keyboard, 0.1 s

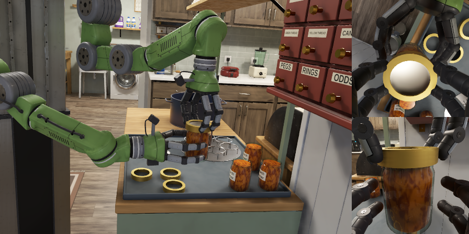R 73 295 782, 96 0 27, 27 0 -96, 82, tips 18 -50 147, 18 49 147, -18 46 147, -18 -48 147. L 80 231 787, -1 100 0, -54 -1 84, 55, tips 19 35 146, 18 -36 146, -18 -35 146, -18 35 146. Base. Camera 485, 2 27 96, 100 -7 0

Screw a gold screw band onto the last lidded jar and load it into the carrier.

R> x7 thumb 0 1 0 index 0 -1 0 middle 0 -1 0 ring 0 1 0 L> x15
